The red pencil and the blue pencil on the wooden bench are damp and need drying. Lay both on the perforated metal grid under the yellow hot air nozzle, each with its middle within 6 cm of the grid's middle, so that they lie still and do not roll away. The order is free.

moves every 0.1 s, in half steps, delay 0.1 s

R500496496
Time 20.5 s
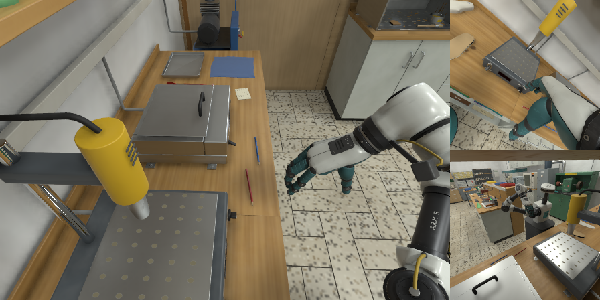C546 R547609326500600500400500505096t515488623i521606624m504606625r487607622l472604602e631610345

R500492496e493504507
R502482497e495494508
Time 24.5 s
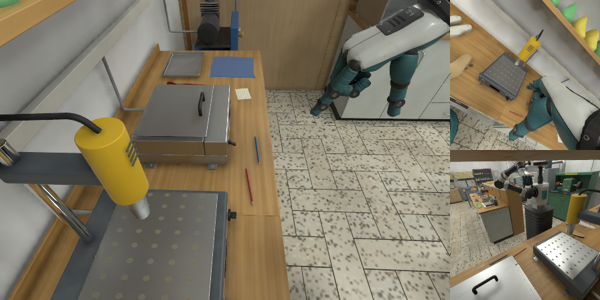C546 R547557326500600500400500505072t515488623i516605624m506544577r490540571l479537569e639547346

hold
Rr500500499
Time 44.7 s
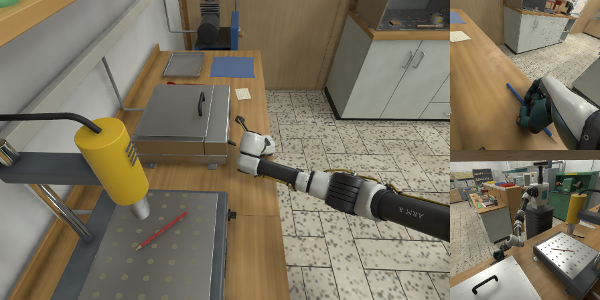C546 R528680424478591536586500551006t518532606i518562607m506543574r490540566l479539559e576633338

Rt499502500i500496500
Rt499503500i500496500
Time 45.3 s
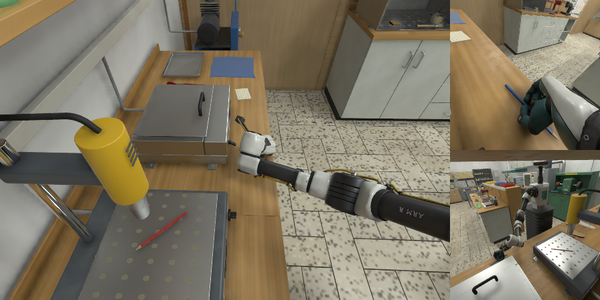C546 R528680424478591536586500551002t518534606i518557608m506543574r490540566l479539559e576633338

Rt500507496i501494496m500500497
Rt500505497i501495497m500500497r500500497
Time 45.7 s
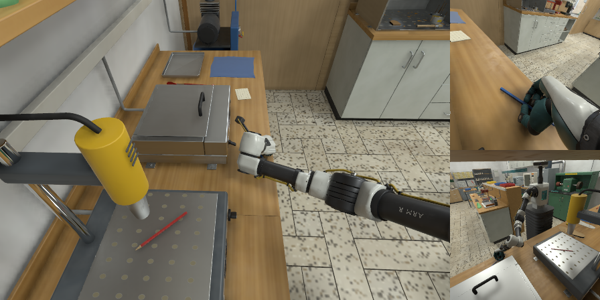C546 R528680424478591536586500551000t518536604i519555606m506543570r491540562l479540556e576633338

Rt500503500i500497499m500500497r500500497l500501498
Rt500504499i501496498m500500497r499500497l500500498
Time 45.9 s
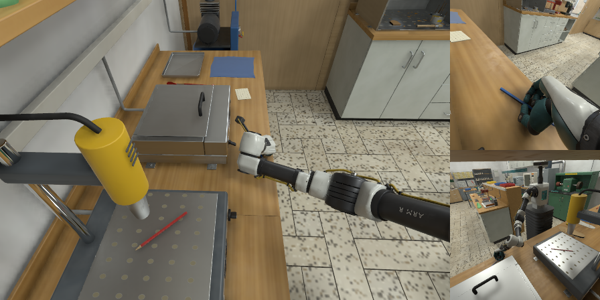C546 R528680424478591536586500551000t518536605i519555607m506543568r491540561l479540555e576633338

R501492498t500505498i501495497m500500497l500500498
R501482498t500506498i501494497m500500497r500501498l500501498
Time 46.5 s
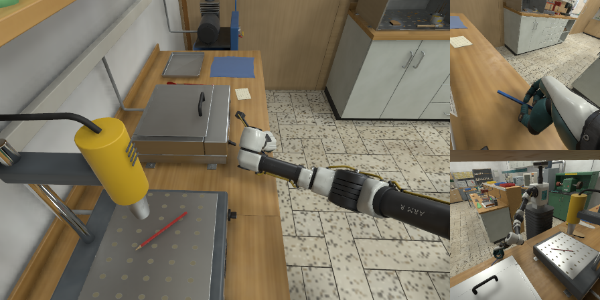C546 R528673424478590537586500551000t518536606i519555607m506544563r490541557l478541552e578632340

R491406477517496506500t501503499i501497499m500500501l500500501
R480400464525492506500t501504499i501496499
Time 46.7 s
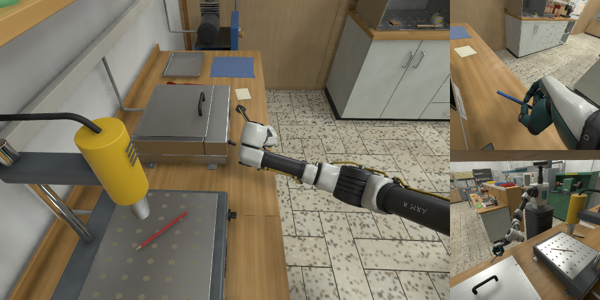C546 R527664423476588541586499552000t518536605i519555607m506545563r490542557l478541551e582631342

R469410447526486504500
R457426433524482503500t501505498i501495498m500501499r499501499l500500499
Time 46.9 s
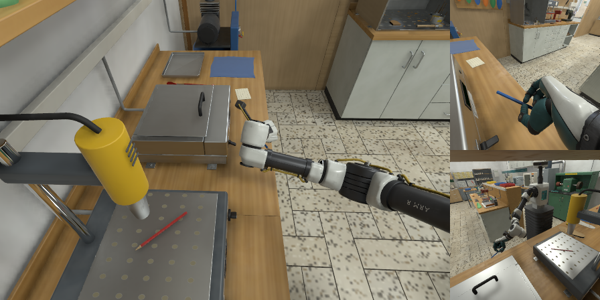C546 R525653419472583549584496555000t518536606i519554608m506544564r490542557l478542552e586630344

R449444420518476502500t501506497i501494497
R445460411513472499500t501507496i501494496
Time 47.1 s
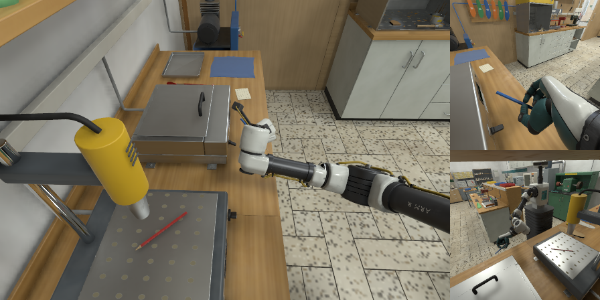C546 R519646412468579553579492560000t518536606i520554608m506545564r490543556l478542552e587631343

R445474408509470496500
R441484406507468497500t501509496i501493496
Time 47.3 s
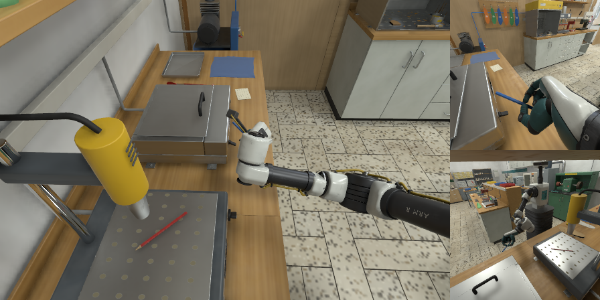C546 R515643404464577553574489566000t518536606i520554608m506545563r489543556l478542551e586635340

R440490405505468496500
R441492406505468496500
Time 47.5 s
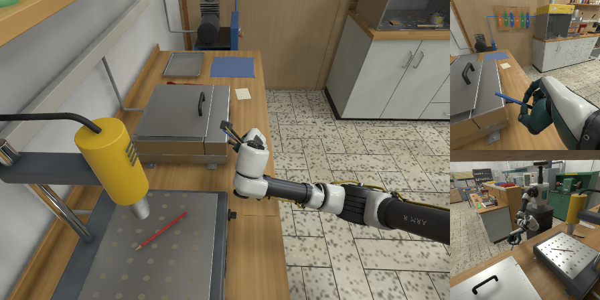C546 R507641392458576549564486576000t518537606i520554608m506545563r489543556l478542551e583640334

R441496406505466496500
R442498404505466496500
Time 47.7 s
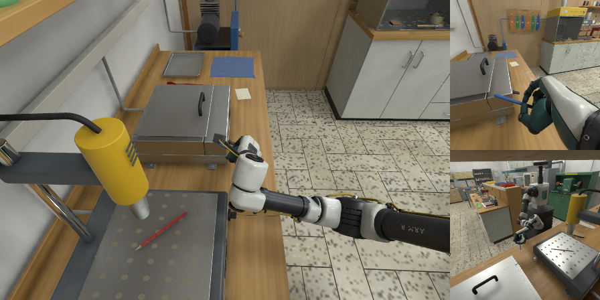C546 R500641382454576545554483582000t518537606i521554608m506545563r489543556l478542551e579645327

R444500405503468495500
R444502405503468495500
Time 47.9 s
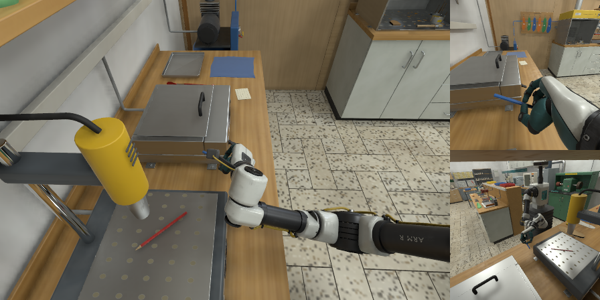C546 R494641372450577541543481588000t518537606i521554608m506545563r489543556l478542551e576649319

R443502407500466496500t501507496
R445504408499466494500t501506497i499494496
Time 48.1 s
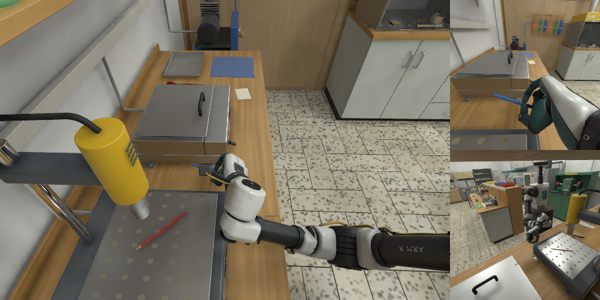C546 R487642362448578535532479592000t518537606i521554608m506545563r489543556l478542551e572652311

R445506408498468492500t501507496i499493496
R443510407495466490500t502506497i500494497
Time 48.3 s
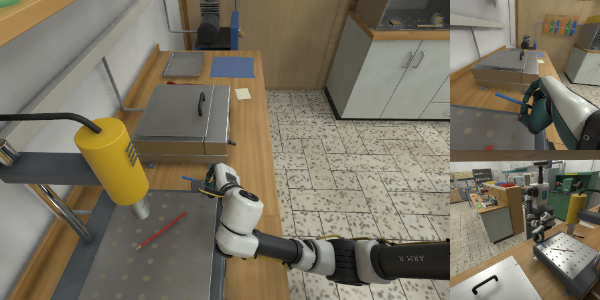C546 R481643352446579529520479596000t518537607i519554608m506545563r489543556l478542551e569653303

R445510411491464487500t501507496i501494496
R450512419489464488500t501508496i501493496
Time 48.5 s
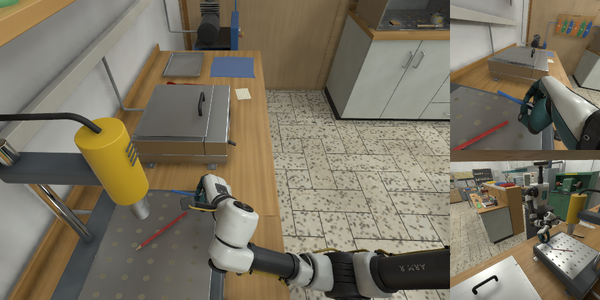C546 R475644342447582520507481598000t518537607i519554608m506545563r489543556l478542551e566654295

R454514426487466487500
R457514433487468487500t502508495
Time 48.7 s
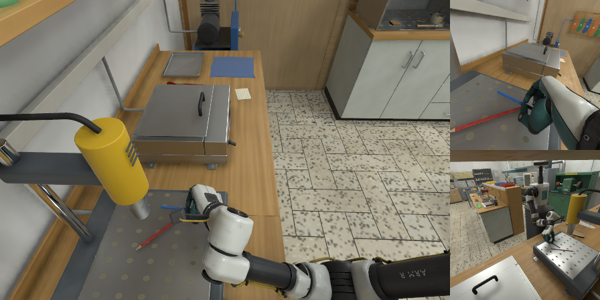C546 R469646334449585510494485599000t518537607i519554608m506545563r489543556l478542551e562653289

R460512437487468487500
R463516439487468487500t501508496
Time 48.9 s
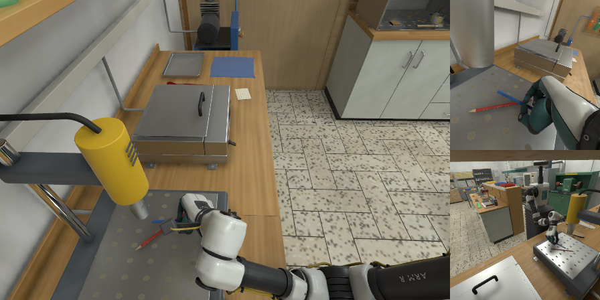C546 R465648326453588500482490598000t518537607i519554608m506545563r489543556l478542551e559651286

R469514445489470491500t501507496i501494496
R473514450493474493500t501506497i501495497
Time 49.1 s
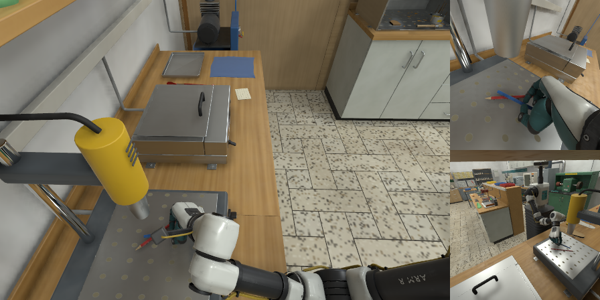C546 R461650320458590490470496595000t518537607i519554608m506545563r489543556l478542551e557650284

R479514458496480495500t501505497
R483514468497486498500t501504498i501497498
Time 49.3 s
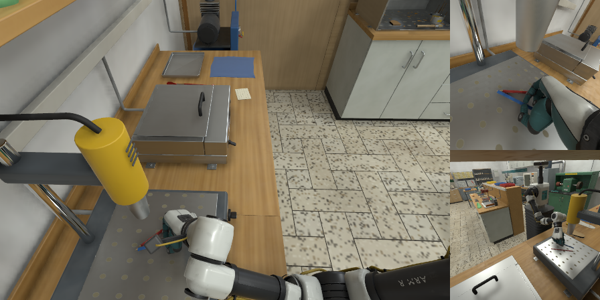C546 R458652315461591485462499592000t518537607i519554608m506545563r489543556l478542551e555649282

R488508478497492501500m500499501r500500501l501500501
hold
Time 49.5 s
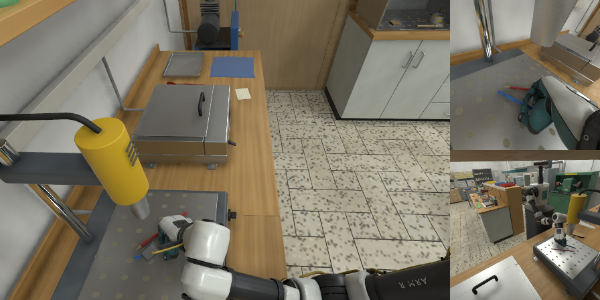C546 R457654312462591483458500591000t518536607i519554608m506545563r489543556l478542551e554648281

Rm500499502
hold
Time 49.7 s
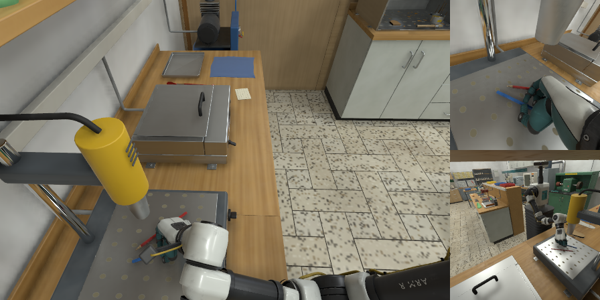C546 R456654311462591481457501590000t518537607i519554608m506544564r490543557l478542552e554648280

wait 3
R502500497
R502504497
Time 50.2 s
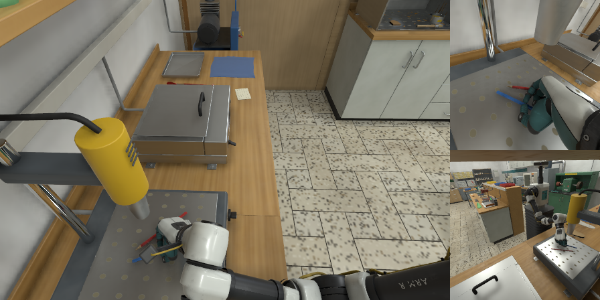C546 R456654311462591481457500590000t518537607i519554608m506544565r490543557l478542552e554648280

R502506497
R503506499
